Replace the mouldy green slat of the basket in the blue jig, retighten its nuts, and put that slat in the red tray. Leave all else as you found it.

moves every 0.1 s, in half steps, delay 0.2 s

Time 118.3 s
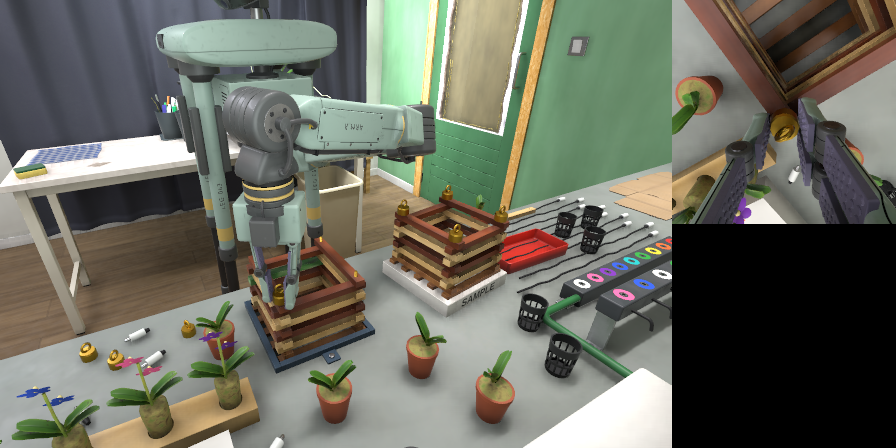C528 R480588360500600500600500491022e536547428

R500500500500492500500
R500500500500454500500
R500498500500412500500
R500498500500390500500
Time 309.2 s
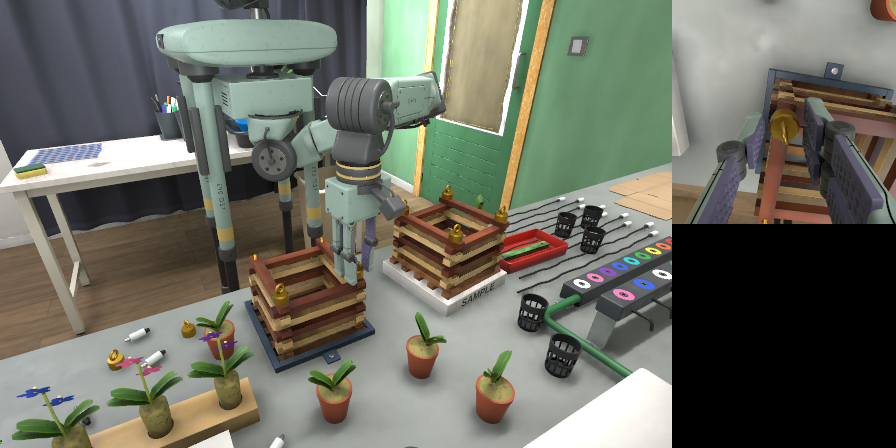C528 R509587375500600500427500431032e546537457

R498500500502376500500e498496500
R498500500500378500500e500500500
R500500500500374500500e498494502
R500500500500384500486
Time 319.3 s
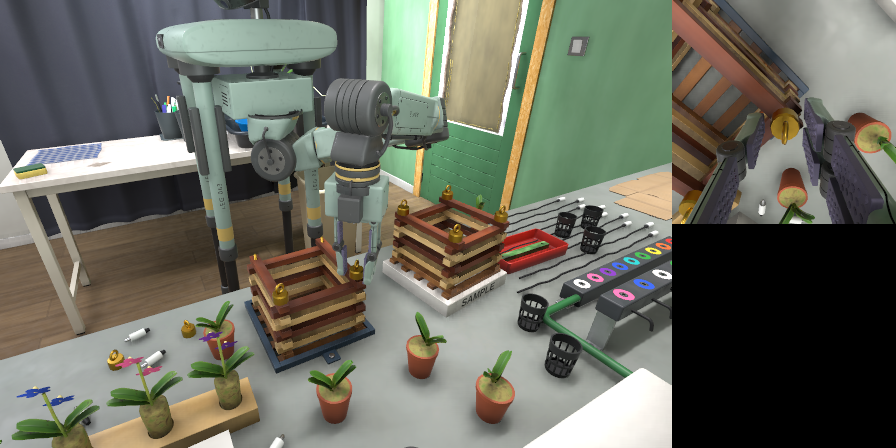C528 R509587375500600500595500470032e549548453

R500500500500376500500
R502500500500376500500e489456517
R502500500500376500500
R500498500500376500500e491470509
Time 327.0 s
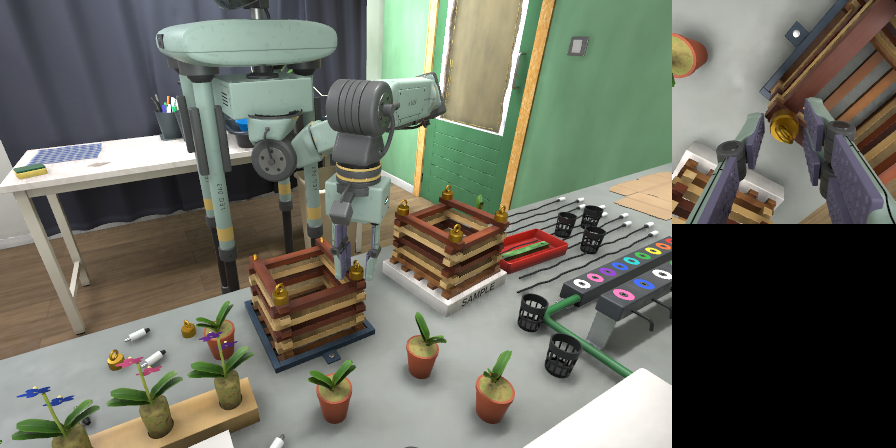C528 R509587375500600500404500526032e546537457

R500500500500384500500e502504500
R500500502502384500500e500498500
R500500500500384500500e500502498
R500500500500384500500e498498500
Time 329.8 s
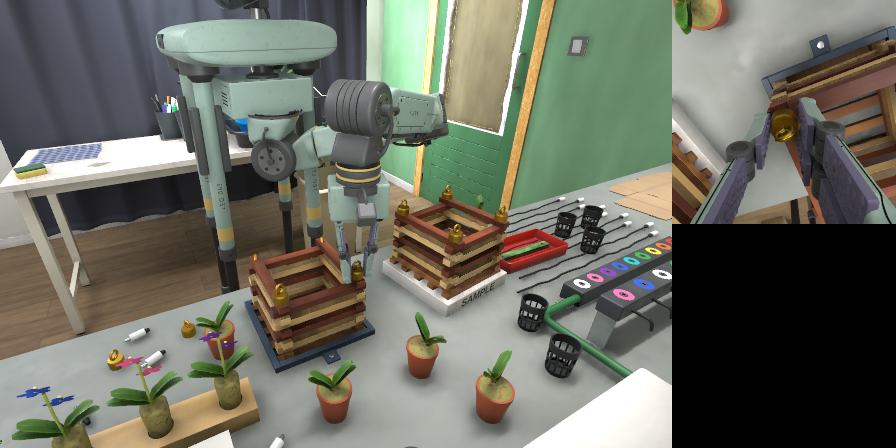C528 R509587375500600500400500501022e548546454

R500500498500614502500
R500500498500616500500e498494500
R500500500500616500500e500498500
R498500500500614500500e498492502
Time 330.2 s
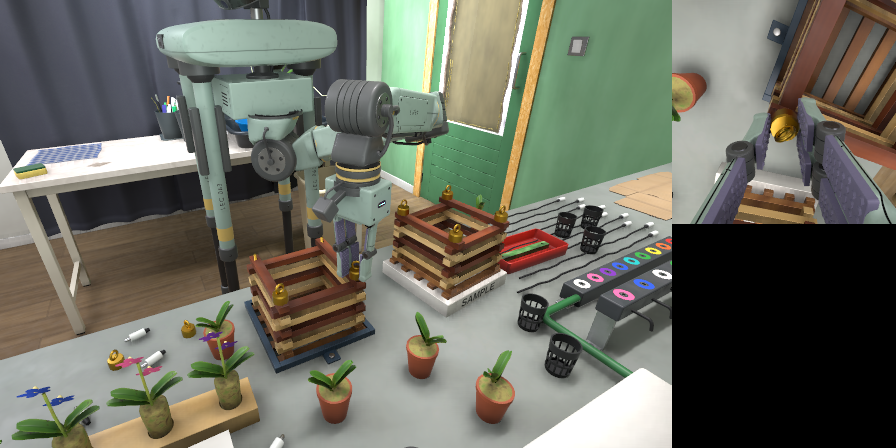C528 R509588375500600500431500572022e548547454

R500500500500614500500e500500500
R500500500500614500500e500502498
R500500500500616500500e500498502
R500500500500614500500
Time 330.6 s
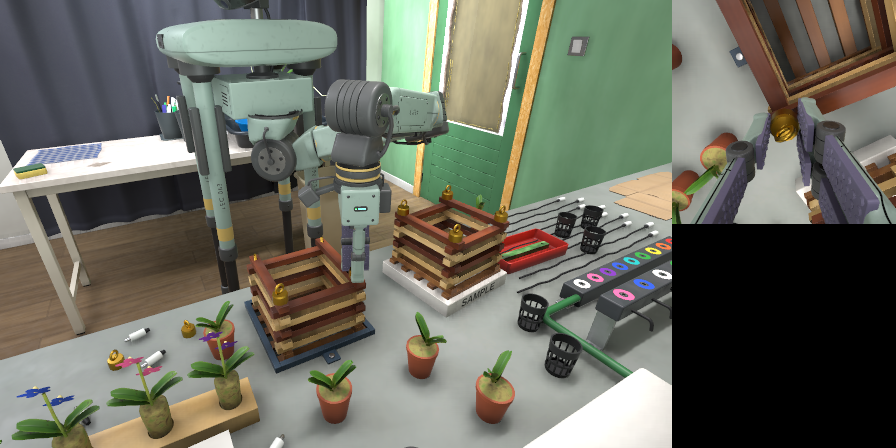C528 R509588375500600500505500600022e548546454

R500500500500616500500e498494502
R500500500500616500500e500498500
R500500500500610500500
R500500500500592500500e500498500
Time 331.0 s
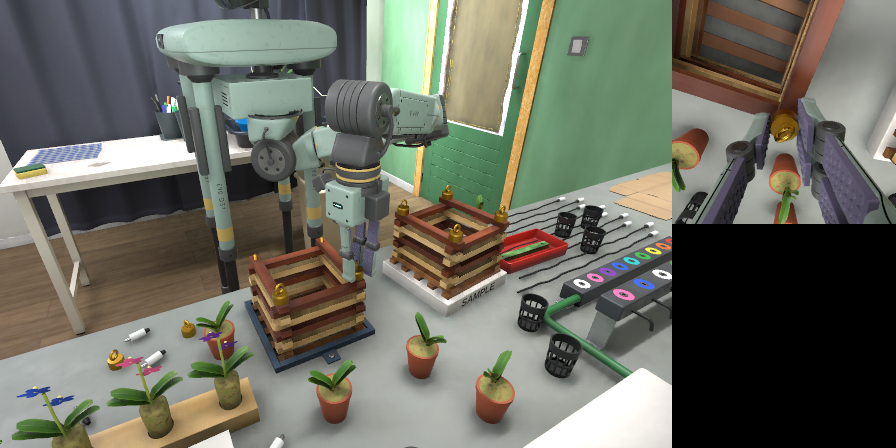C528 R509588375500600500576500565022e548546454

R500500500500560500500e496484506
R500500498500532500500
hold
hold
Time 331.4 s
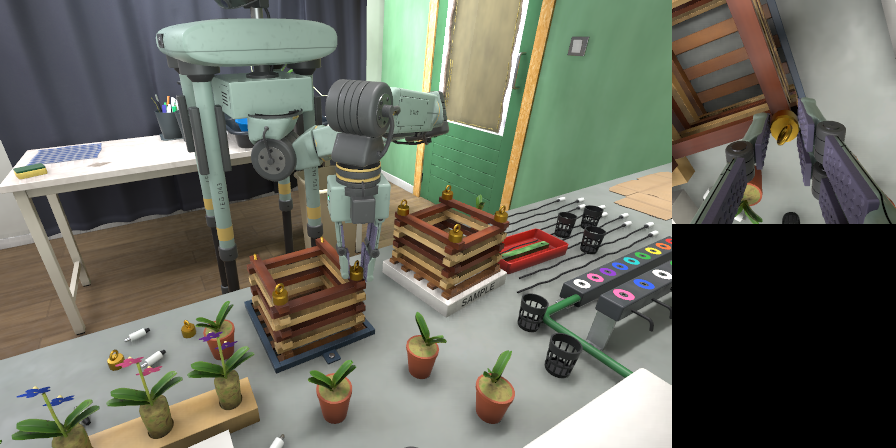C528 R509588376499600500599501514022e548545455

hold
R500500500498500498514
hold
hold
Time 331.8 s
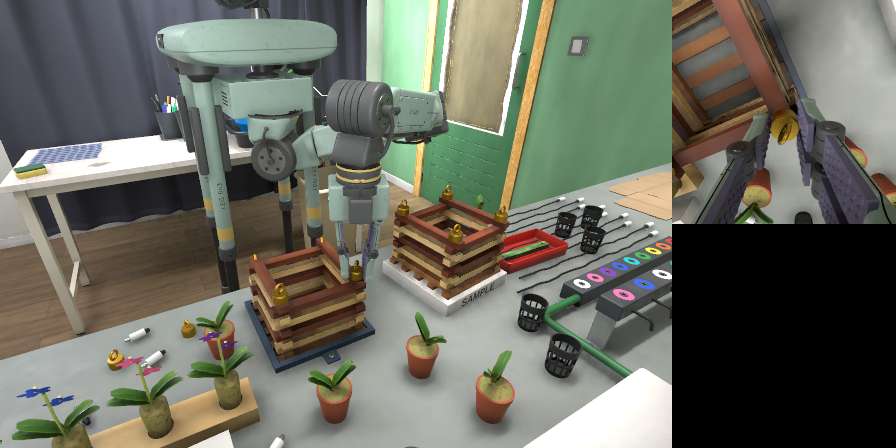C528 R509588375499600501600501504022e548545454

hold
hold
hold
R500478500500494500500
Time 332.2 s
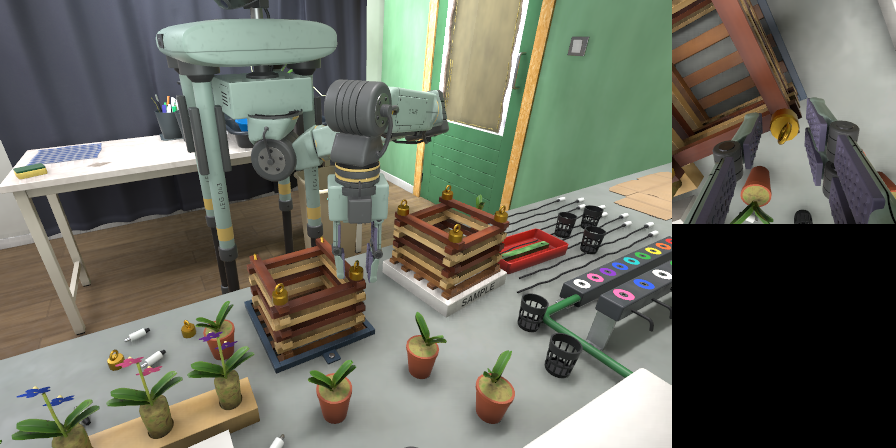C528 R509588375500600500600500504036e548545455

R500440500500484500500
R490420497500468500500
R471432494500452500500
R443458488502444500500e468444478
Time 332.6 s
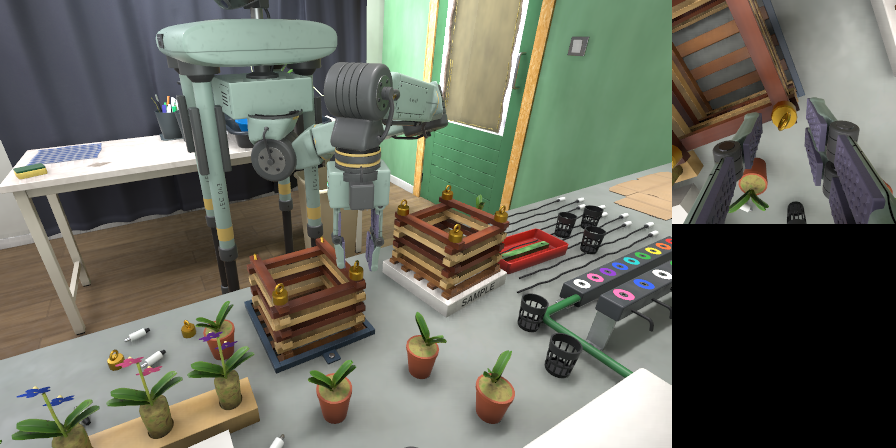C528 R509580375500600500599500512036e547542455

R408480481502440500500e464460455
R382498477500440500500e465480434
R374514475500440500500e464498424
R378520477500442502500e460502421
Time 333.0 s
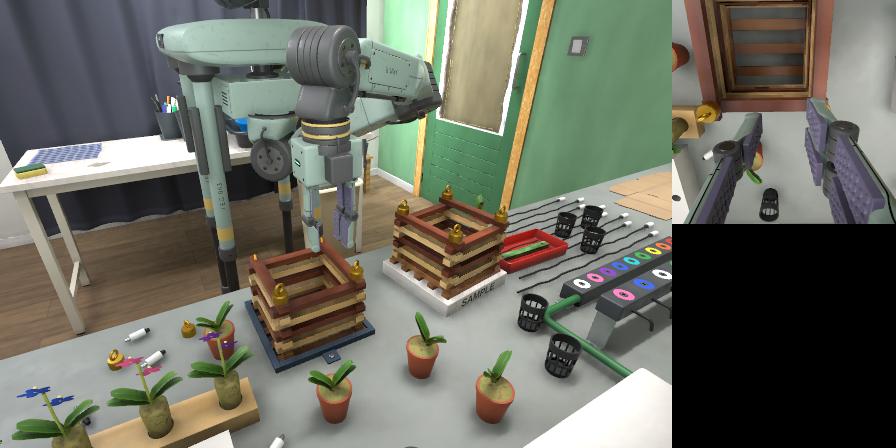C528 R495572373500600500587499549036e541532450

R376526477500442502500e457518413
R374528477498440500500e449512414
R376532477498440500500e443520412
R378532477498440500500e436512419
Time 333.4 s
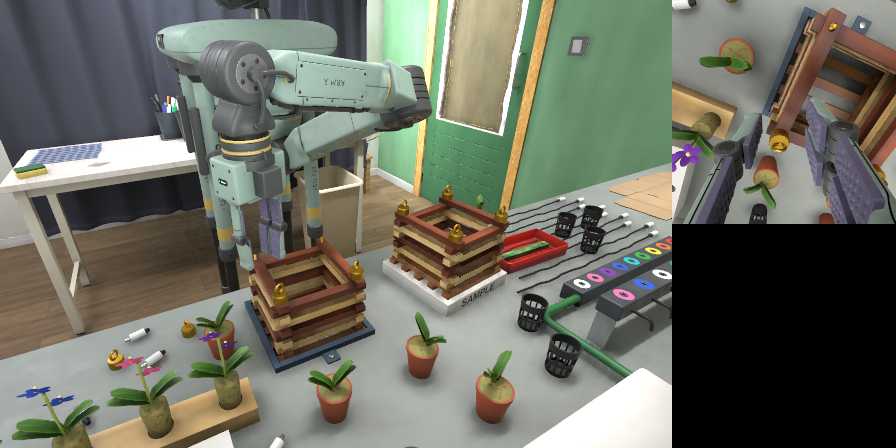C528 R469577368500600501560499580036e533532433

R380536477500440502500e430516421
R382538477500440502500e426518425
R380542477498440502500e421516432
R384548477498442500500e417514440
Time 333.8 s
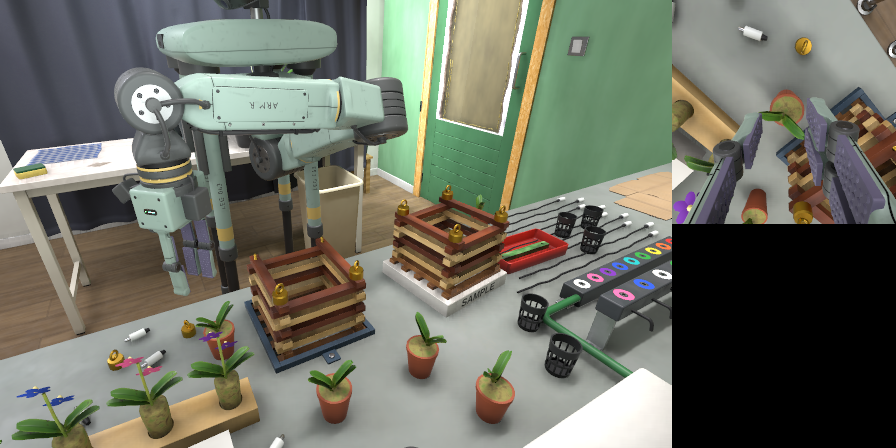C528 R444583363500600501522499598036e519535416

R388552478498442500500e417532440
R402562481498446502500e426538447
R429568485498458502500e447534464
R459560489498472502500
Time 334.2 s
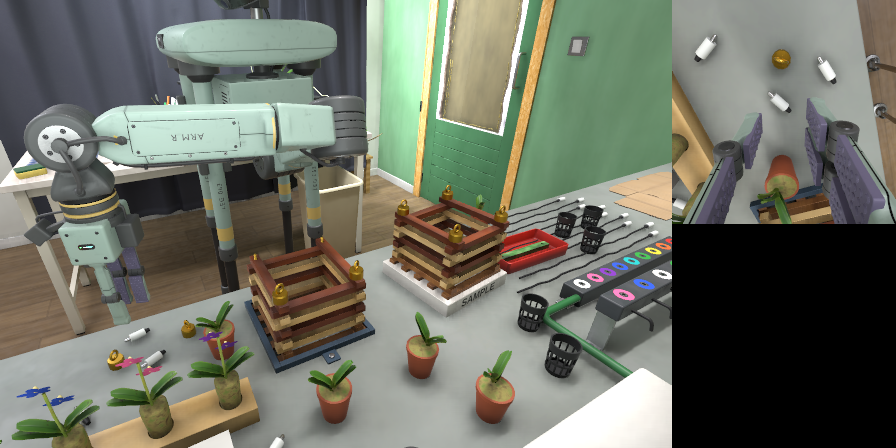C528 R420593359501600500481500598036e502539402

R481544493
R498524496
R502510500500500500500
hold
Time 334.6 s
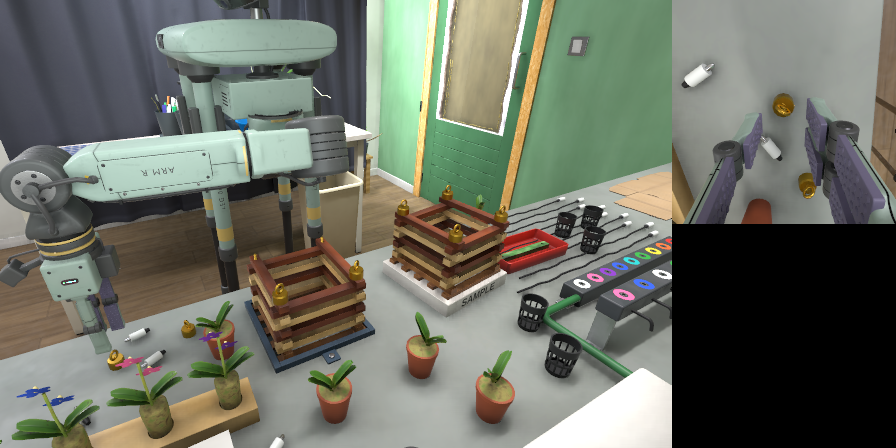C528 R412604357500600500465500594036e494545396

hold
hold
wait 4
R502528500
R502554500
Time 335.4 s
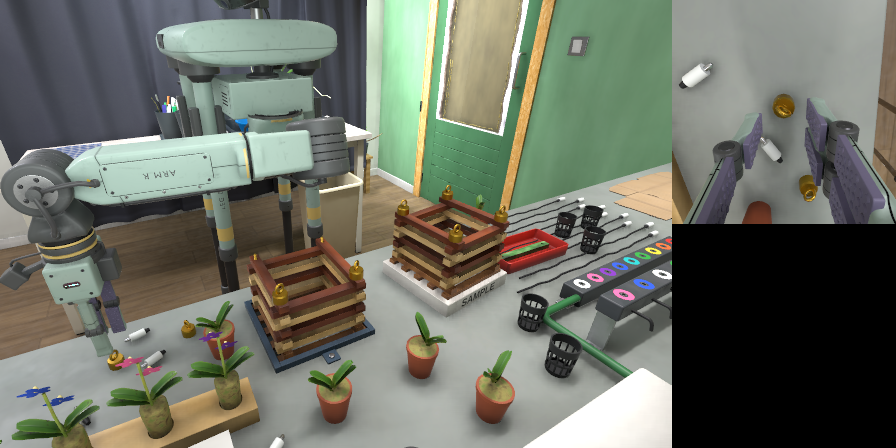C528 R413605357500600500465500594036e494546396

R502560500
R500544500
R500522500
R500510500
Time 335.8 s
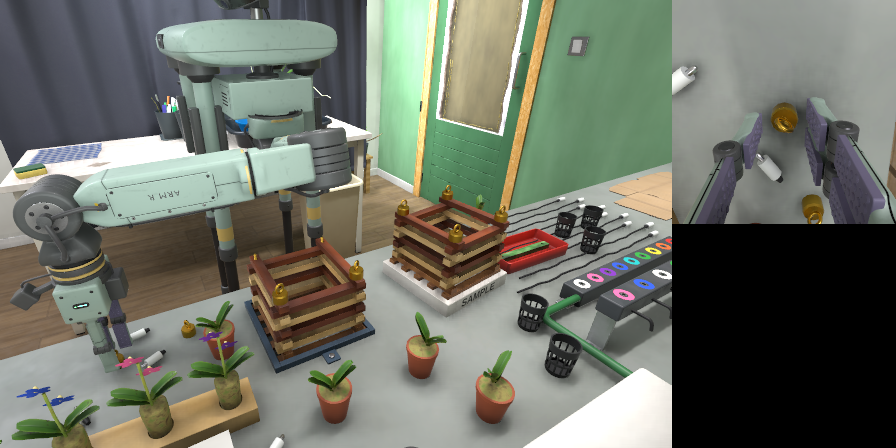C528 R413614357500600500465500594036e495549395

hold
R500500500500500500480
hold
hold
hold
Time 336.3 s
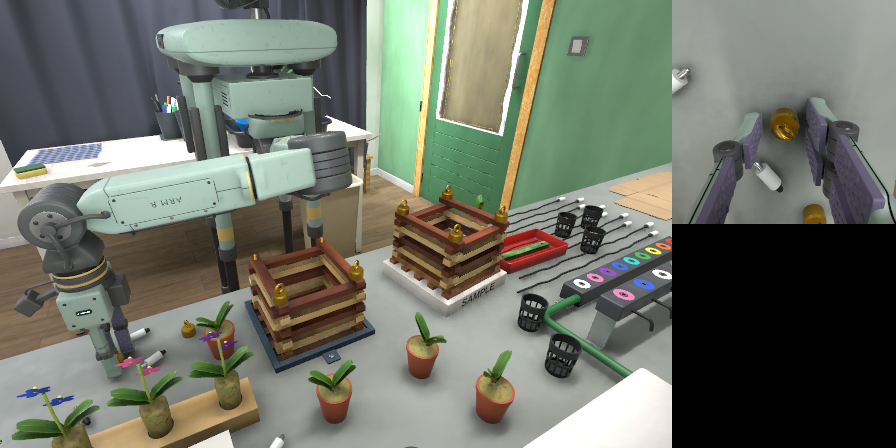C528 R413616357500600500465500594035e495551395

hold
hold
hold
hold
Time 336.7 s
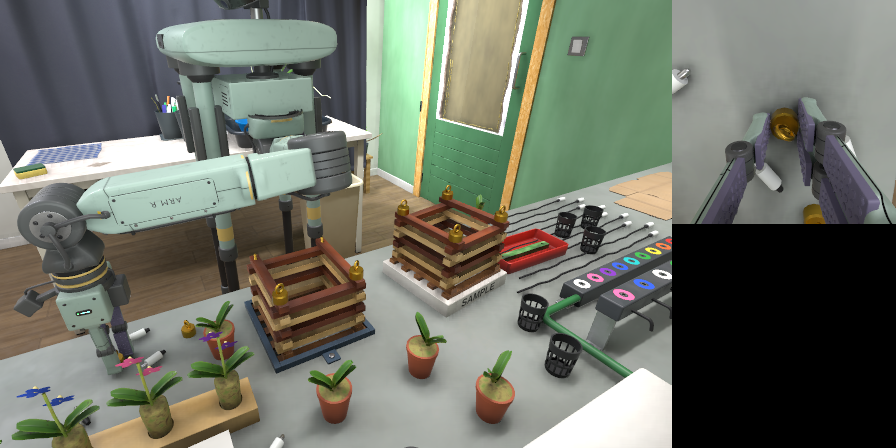C528 R413616357500600500465500594022e495551395

hold
hold
R500480500500482500500
R500460500500462500500
R500436500500440500500
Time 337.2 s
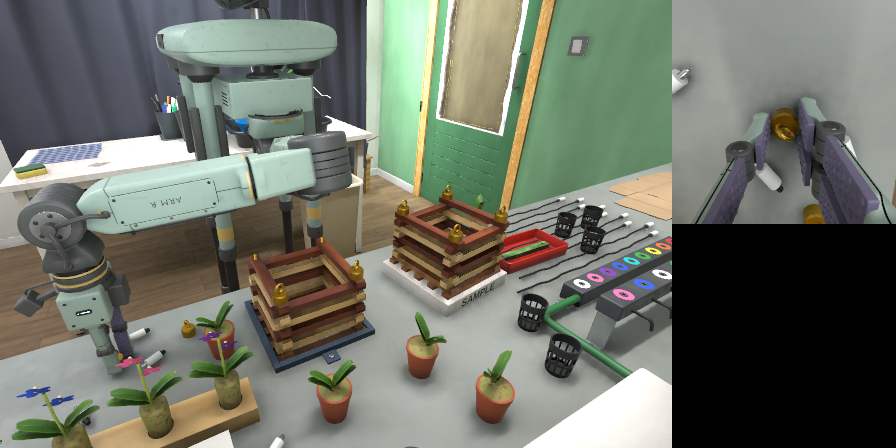C528 R413616357500600500464500593022e495551395

R502420502500422500500
R517412509500414500500e511462517
R536410521500412500500e532468526
R563420535502414500500e557482532
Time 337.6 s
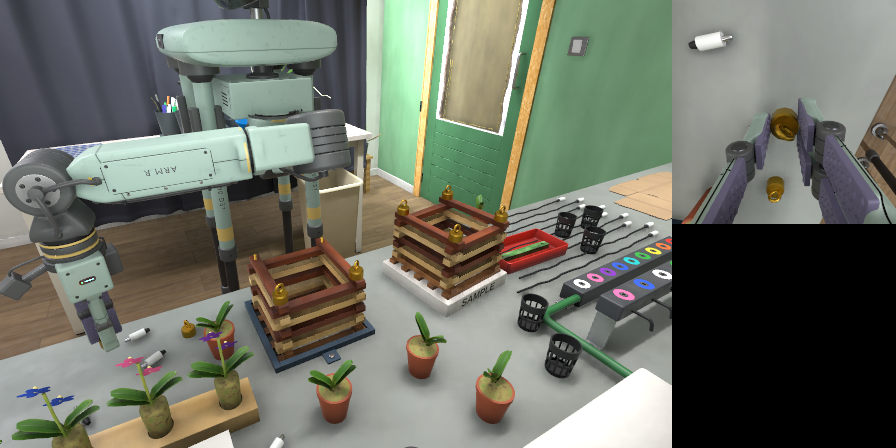C528 R413602357500600500427500568022e494543397

R582430548502412500500e574478547
R596444555502412500500e587472562
R601454559502412500500e587484566
R605458560502412500500e588488574
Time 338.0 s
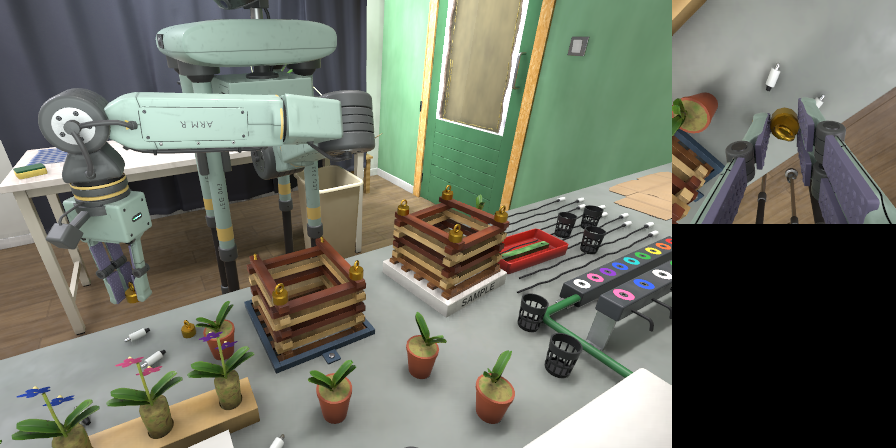C528 R426587365499600499401499513022e505538404

R607464562502412498500e585480588
R607468562502412498500e580478596
R607472564502410500500e577498594
R607474562504412500500e570500601
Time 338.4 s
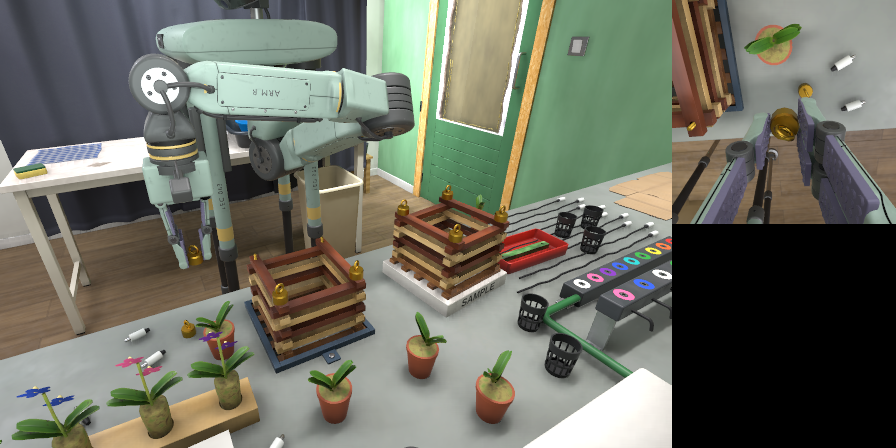C528 R448578377500600499412499453022e523534420

R609476560504412500500e561488616
R611478564502412500500e550480633
R607482564502412500500e540482637
R603488560502412500500e528486634
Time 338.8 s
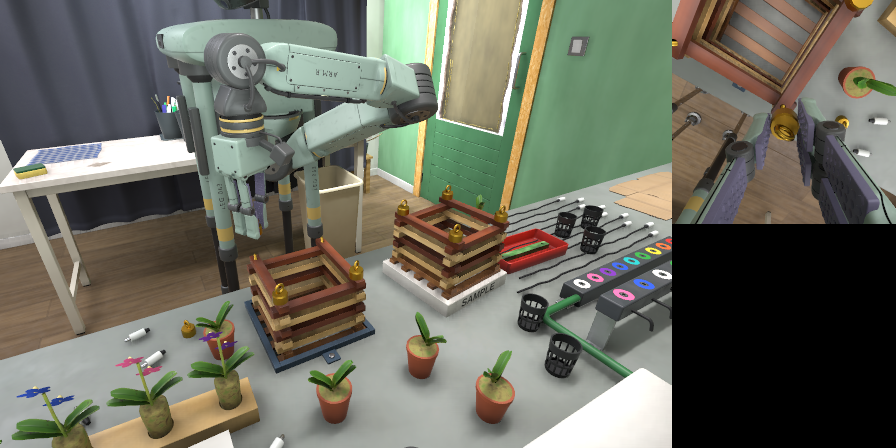C528 R467574388500600500449499414022e538532441

R594496555502416500500e515488623
R577510542502428498500e510494600
R552520530502448498500e503498568
R523520512502474500500
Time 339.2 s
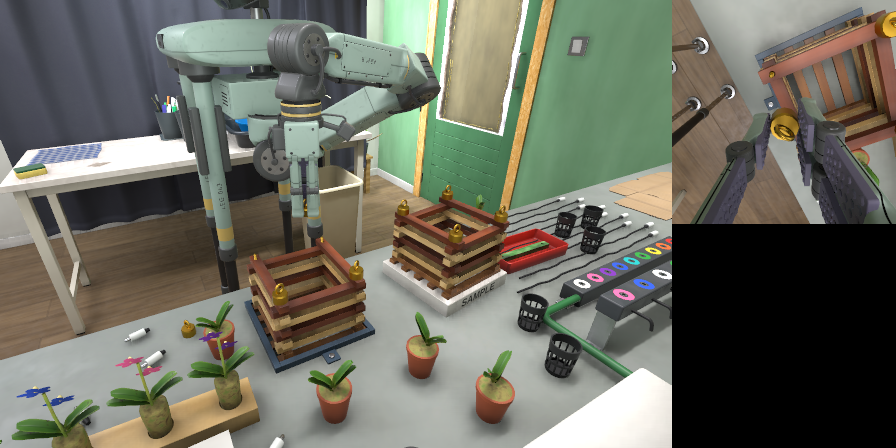C528 R490571402499600499515500401022e544530469

R508512503500490500500
R502504500500498500500
hold
R500500500
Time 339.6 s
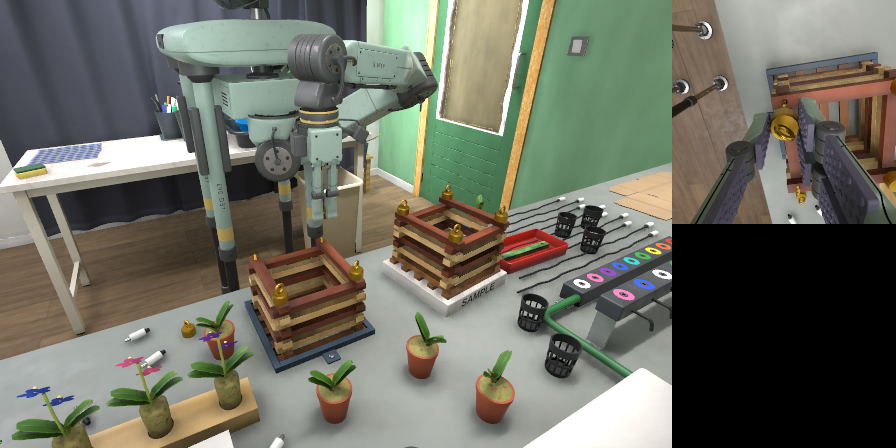C528 R494574404500600500532500405022e545530478

hold
R500504500
R498522500
R496542500
R498548500
R498542500
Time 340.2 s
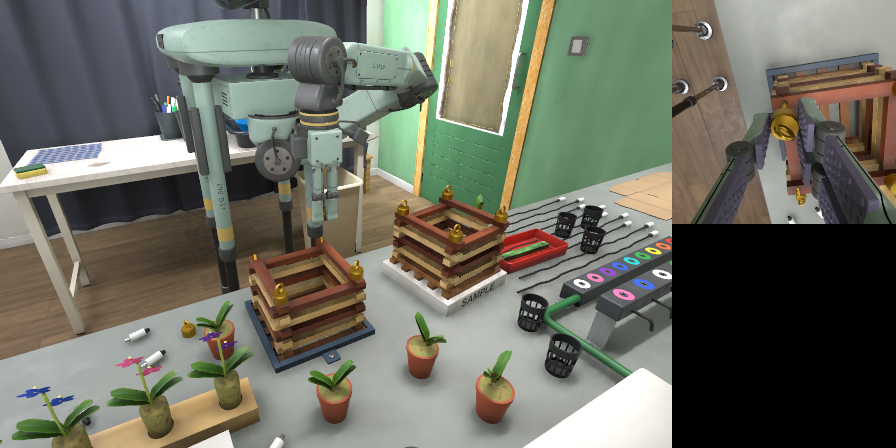C528 R494576404500600500532500405022e545530478

R500528500
R500518500
R500512500
R500510500
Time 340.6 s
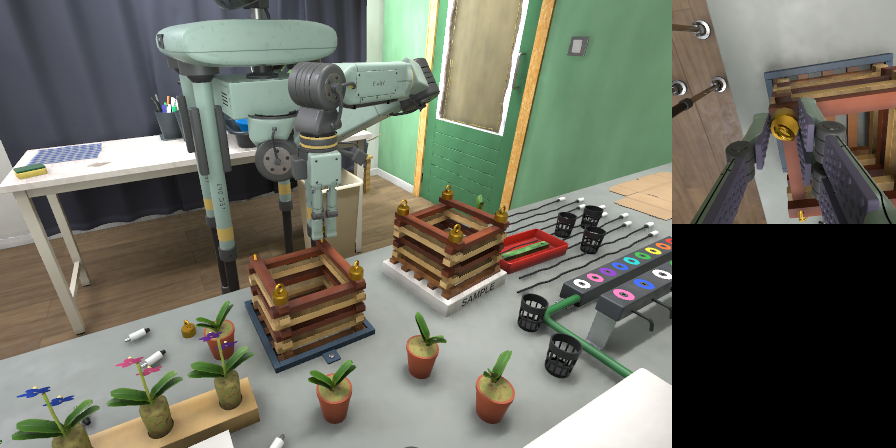C528 R494585404500600500532500405022e546533478

hold
hold
hold
R502502500500546500500
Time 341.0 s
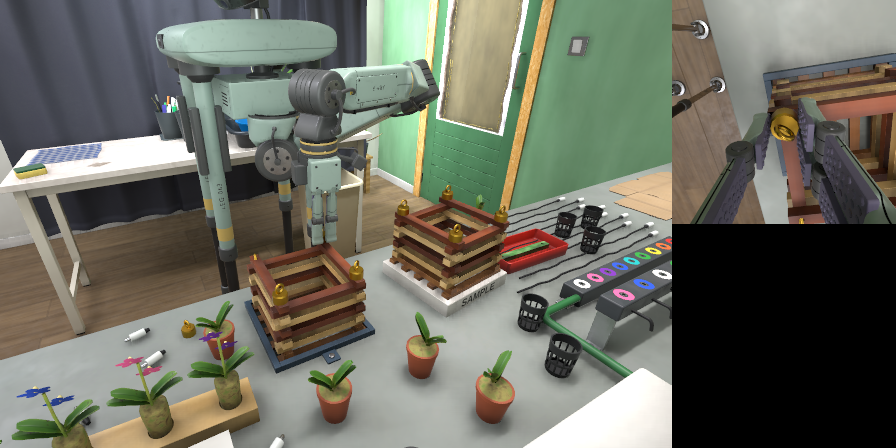C528 R494587404500600500532500405022e546533478

R502502500500594500500e524558474
R502502500500620500500
R502502500500622500500e518552475
R502502500498620500500e509530487
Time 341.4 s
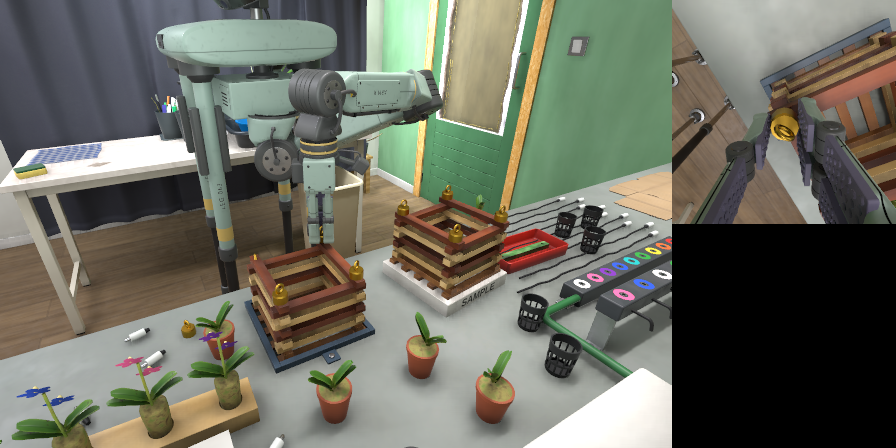C528 R494587404500600500492500400022e549538475

R502502500498622500500e502510496
R502502500500622500500e500498502
R502502500500620500500e500500500
R502502500500620500500e502504500
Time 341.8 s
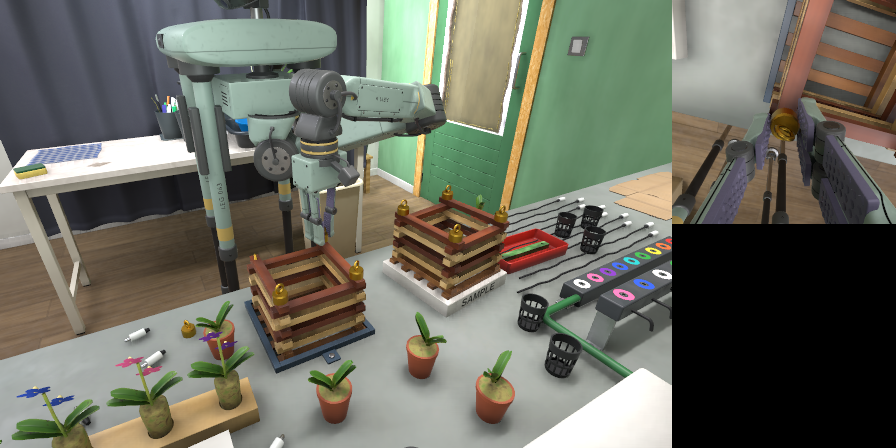C528 R494587405500600500420500440022e551545472

R502502500500622500500e500500502
R502502500500620500500e498496502
R502502500498620500500e500504500
R502502500498622500500e500502502
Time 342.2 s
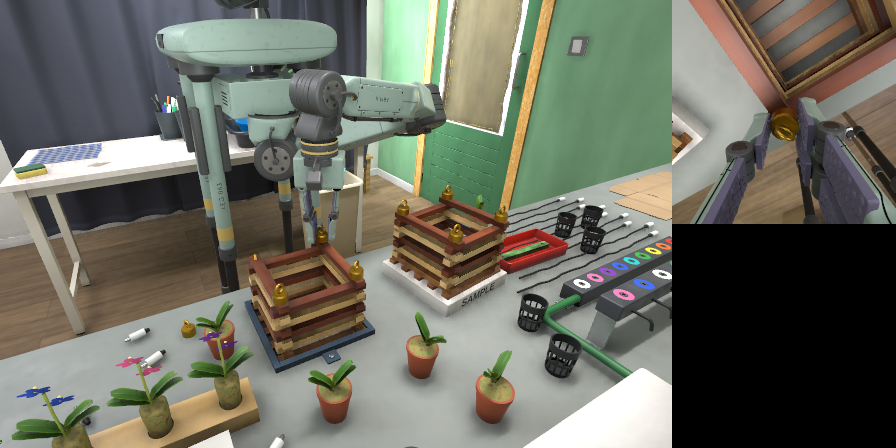C528 R494587404500600500402500519022e551545472

R500502500500620500500e498496502
R500502500500620500500e498500496
R500502500500620500500e500502498
R500502500500622500500e498496498
